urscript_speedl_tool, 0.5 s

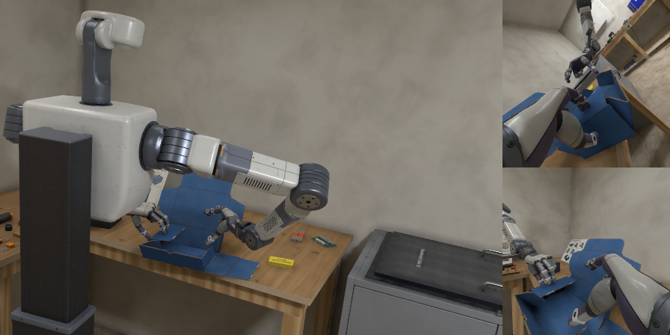R -78 646 1612, -74 58 34, -8 -58 81, 96, tips 15 -12 123, 24 104 125, 7 106 126, -10 41 66, -21 39 60. L -257 706 1666, 55 83 8, -82 52 22, 51, tips 15 -13 124, 23 -79 125, 6 -80 125, -10 -40 66, -22 -39 60. Base. Camera 1630, 3 26 97, 99 -10 0

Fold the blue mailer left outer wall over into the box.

speedl(in_tool([-0.022, -0.025, -0.020, -0.24, 0.56, 0.66]), a=5) # right
rq_move(0) # right
set_thumb([0.000, 0.000, 0.000]) # right
set_index([0.000, 0.000, 0.000]) # right
set_middle([0.000, 0.000, 0.000]) # right
set_ring([0.000, 0.000, 0.000]) # right
set_little([0.000, 0.000, 0.000]) # right
speedl(in_tool([0.000, 0.000, 0.000, 0.00, 0.00, 0.00]), a=5) # left
rq_move(124) # left
set_thumb([0.000, 0.000, 0.000]) # left
set_index([0.002, -0.003, 0.001]) # left
set_middle([0.000, 0.000, 0.000]) # left
set_ring([0.000, 0.000, 0.000]) # left
set_little([0.000, 0.000, 0.000]) # left
set_base([0.000, 0.000, 0.000])
